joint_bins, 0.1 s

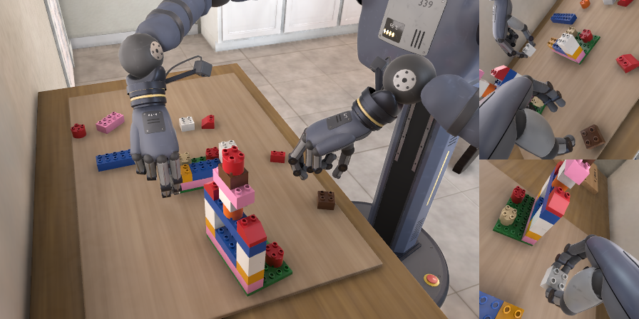R joints 90 20 -99 56 119 -53 -43, 669 -47 89, 0 0 -100, 35 94 0, 25, tips 15 28 124, 23 68 125, 5 67 125, -10 40 59, -21 40 53. L joints 62 50 -66 130 57 -73 36, 440 99 101, -1 0 -100, -77 64 1, 44, tips 15 -17 124, 23 -76 125, 6 -76 125, -10 -40 66, -21 -39 59. Torso joints 630. Base. Camera 902 474 576, -47 -63 -62, -81 59 1

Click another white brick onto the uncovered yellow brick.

130 141 127 145 126 129 130 28 128 128 128 128 128 128 128 128 128 128 128 128 128 128 128 128 128 128 128 128 128 128 116 128 128 128 128 128 128 128 128 128 128 128 128 128 128 128 128 128 128 128
